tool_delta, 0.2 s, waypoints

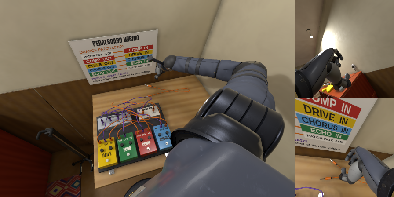R 51 570 637, -29 96 3, 8 -1 100, 13, tips 17 27 107, 17 67 108, 6 44 74, -10 40 66, -21 39 59. L -537 311 46, -62 50 60, 36 86 -35, 33, tips 15 -13 110, 15 -80 110, 7 -43 74, -10 -40 66, -21 -39 60. Base. Head -46 52. Camera 749, 0 79 62, 100 0 0

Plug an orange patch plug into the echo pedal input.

R500524503494505517500t500500499i500500500m500500499r500500500l500500500 L500500500500500500501t500500500i499499500m500500500r500500499l500500500 B500500500
